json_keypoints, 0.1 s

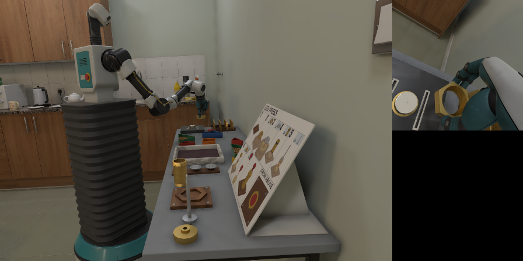R 545 -291 107, -2 -1 -100, 87 50 -2, 52, tips 15 13 124, 24 80 126, 6 80 125, -10 43 56, -22 42 51. Base. Camera -847 -1419 383, 75 63 -21, 64 -77 -5
{"arm": {"points": [547.6, -289.2, 227.1, 513.9, -308.6, 108.0, 576.3, -272.9, 106.2], "thumb": [15.3, 12.9, 124.3], "index": [23.6, 79.8, 125.5], "middle": [6.2, 79.8, 125.5], "ring": [-10.4, 42.6, 55.7], "little": [-22.1, 41.8, 50.6]}, "base": [0.0, 0.0, 0.000]}

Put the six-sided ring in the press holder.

{"arm": {"points": [546.1, -290.7, 228.1, 518.8, -306.3, 108.8, 568.7, -277.9, 107.5], "thumb": [16.2, 30.7, 121.7], "index": [22.8, 70.3, 124.6], "middle": [6.0, 70.5, 123.6], "ring": [-10.6, 42.8, 55.5], "little": [-21.6, 41.8, 50.5]}, "base": [-6.1, -11.2, -0.021]}
